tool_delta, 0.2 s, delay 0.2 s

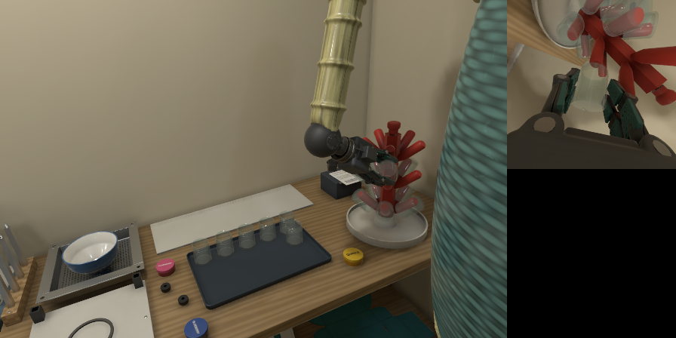R 316 410 806, 77 57 29, 30 -72 63, 50. Camera 673, -4 42 91, 100 9 0

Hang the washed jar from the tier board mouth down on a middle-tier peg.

R514499519500500500491
